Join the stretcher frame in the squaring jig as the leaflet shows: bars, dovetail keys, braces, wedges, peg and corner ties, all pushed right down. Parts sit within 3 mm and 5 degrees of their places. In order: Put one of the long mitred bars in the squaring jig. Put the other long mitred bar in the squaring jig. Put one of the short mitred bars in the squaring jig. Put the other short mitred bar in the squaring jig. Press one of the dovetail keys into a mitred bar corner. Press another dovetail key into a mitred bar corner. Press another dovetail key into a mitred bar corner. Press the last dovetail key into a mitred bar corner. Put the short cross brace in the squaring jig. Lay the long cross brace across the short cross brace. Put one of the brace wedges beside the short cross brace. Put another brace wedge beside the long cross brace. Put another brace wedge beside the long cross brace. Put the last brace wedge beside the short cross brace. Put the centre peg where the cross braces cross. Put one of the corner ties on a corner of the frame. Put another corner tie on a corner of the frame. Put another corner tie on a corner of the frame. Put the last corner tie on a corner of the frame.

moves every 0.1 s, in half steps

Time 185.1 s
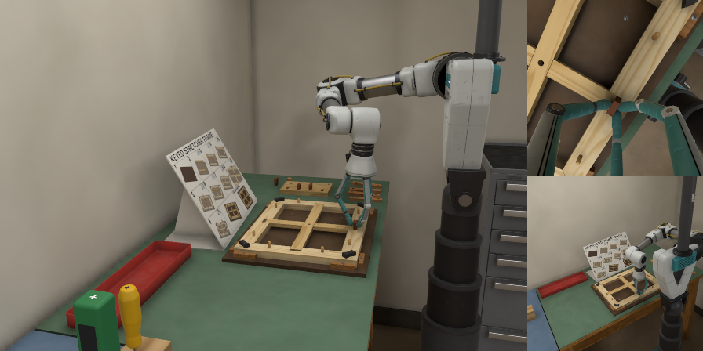C516 R566624570496600503596505473011t500486700i507508698m493507698e561542655

Rt500498500i503501500m497501500
Rt500495499i506502500m495502500
Rt500496500i506502501m494502501
Rt500497500i505501501m494501501
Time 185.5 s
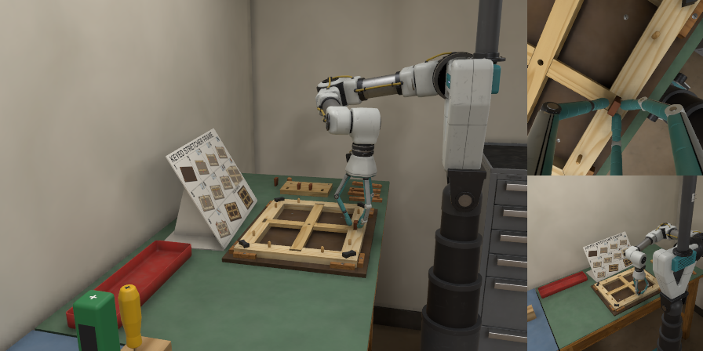C516 R567624570496600503596505473021t500482699i513510698m488509698e561542654

Ri504500501
hold
hold
R502482498
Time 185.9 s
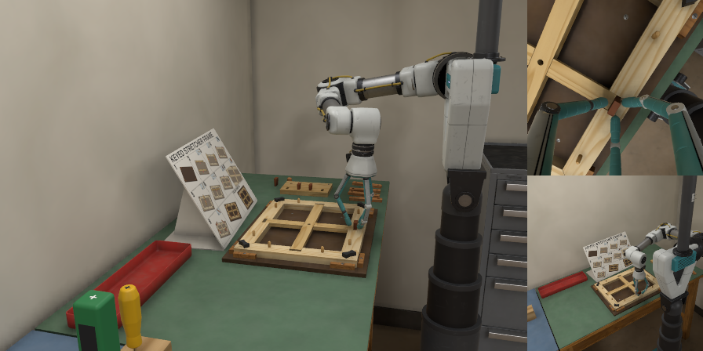C516 R567624570496600503596505473025t500481700i516509699m484510699e561542654

R500466502t500499500i502501501m498501501
R495448522
R490444549i501501500
R484456583500500498500
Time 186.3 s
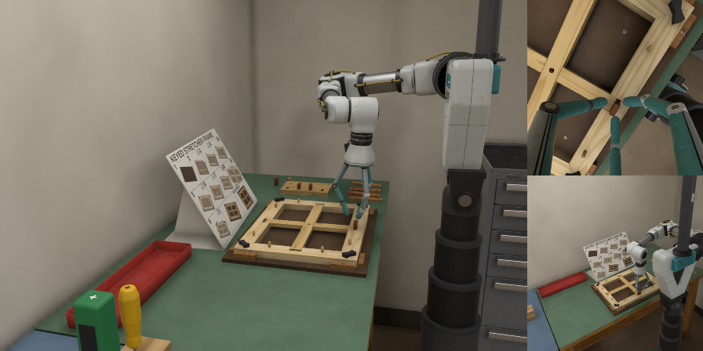C516 R565616574496600503596505473028t500480700i518510700m483510700e563538658

R477476609498500498500
R474492625e602474625
R472496632
R474498629500500498500
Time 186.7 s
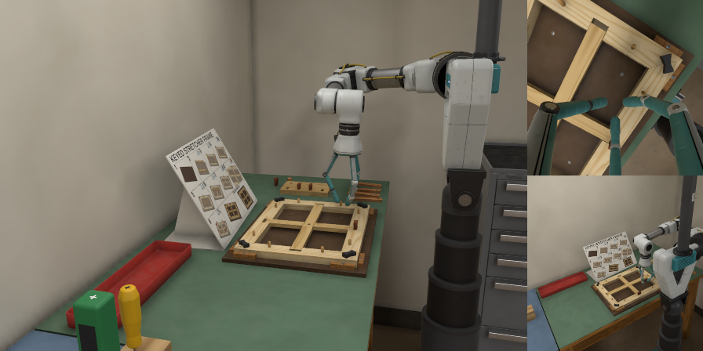C516 R561615596497600502596504473028t500480700i517511699m483510700e578533678

R474498629
R474498629
R472498630
R472498630500500498500
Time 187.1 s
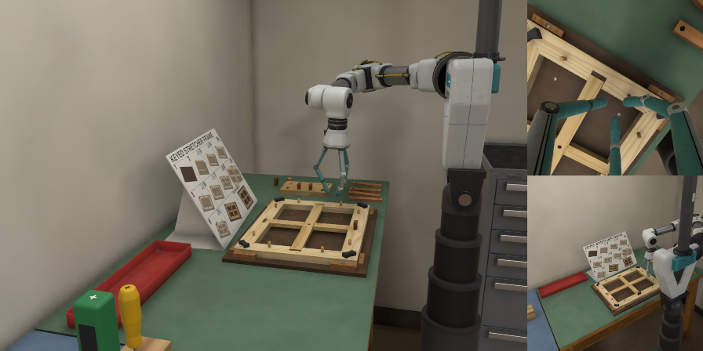C516 R556615618498600502596503473028t500480700i517511699m483510700e598531692

R472498630
R472498630e598488541
R472498630500502500500e590486534
R472496630500502500500
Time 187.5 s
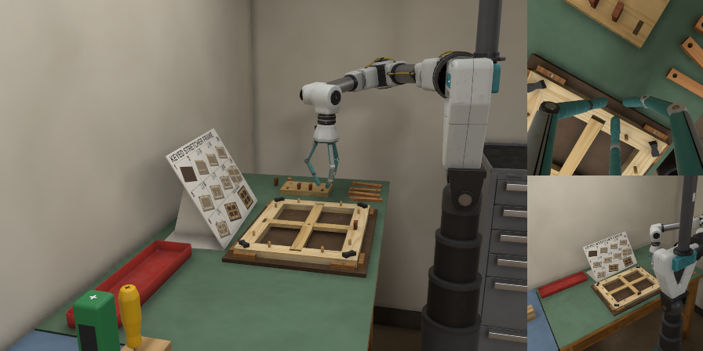C516 R552615640499600501596501472028t500480700i518511699m483510700e614529700

R474498629
R472496630500500500500
R472498628
R474502619500500498500
